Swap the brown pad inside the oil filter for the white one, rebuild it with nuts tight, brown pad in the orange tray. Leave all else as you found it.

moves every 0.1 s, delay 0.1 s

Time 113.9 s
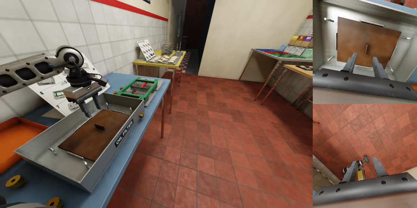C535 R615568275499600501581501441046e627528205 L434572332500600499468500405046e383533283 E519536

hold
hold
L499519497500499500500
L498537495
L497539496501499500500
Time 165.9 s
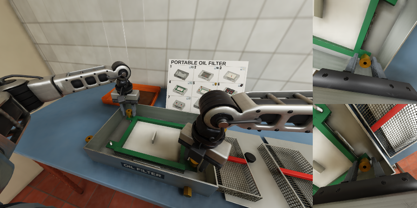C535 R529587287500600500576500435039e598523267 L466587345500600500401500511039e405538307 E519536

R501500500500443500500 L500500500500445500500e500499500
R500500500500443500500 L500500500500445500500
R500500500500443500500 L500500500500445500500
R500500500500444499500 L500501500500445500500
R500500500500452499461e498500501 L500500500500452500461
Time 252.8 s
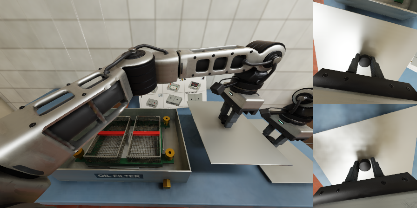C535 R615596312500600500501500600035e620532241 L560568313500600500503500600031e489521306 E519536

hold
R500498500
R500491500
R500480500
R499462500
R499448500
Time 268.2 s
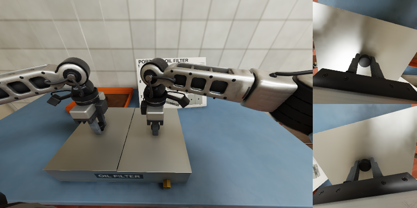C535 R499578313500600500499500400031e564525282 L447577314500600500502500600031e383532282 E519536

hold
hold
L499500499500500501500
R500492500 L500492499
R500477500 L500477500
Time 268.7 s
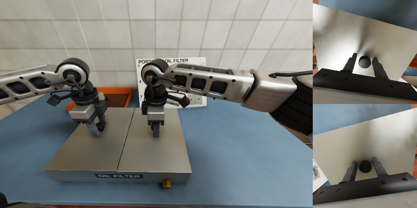C535 R499578313501600499499499400046e564525282 L446577314499600500502500600046e383533282 E519536

R501467496 L500467498
R503464490 L501465492
R506465484 L502466486
R509467477 L502467481
R511468474 L502468478e502488501
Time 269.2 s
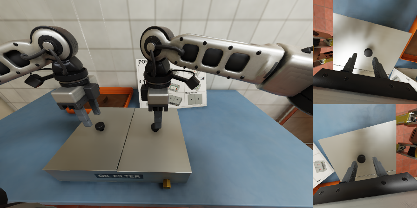C535 R501560307500600500499500400046e566517280 L447560309499600500502500600046e384530284 E519536

R511469473e514473488 L502469478
R508476479e510472487 L501477483
R503489490e504485493 L500490492
L500498499
hold
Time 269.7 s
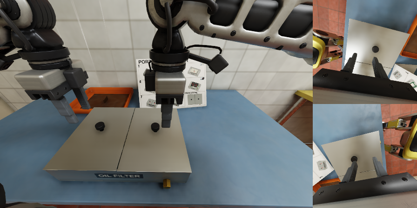C535 R505548297501600500499500400046e572506275 L447548301499600500502500600046e385525285 E519536

hold
hold
hold
hold
hold
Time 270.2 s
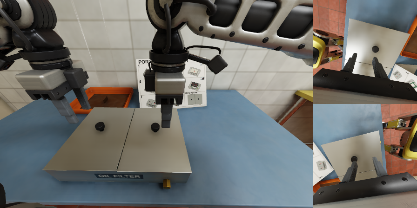C535 R505548298501600499499499400046e572506275 L448548301499600500502500600046e385525285 E519536

hold
hold
hold
hold
hold
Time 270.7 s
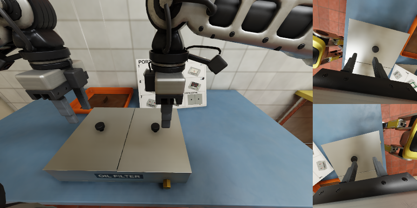C535 R505549298501600499499499400046e572506275 L448548301499600500502500600046e385525285 E519536

done
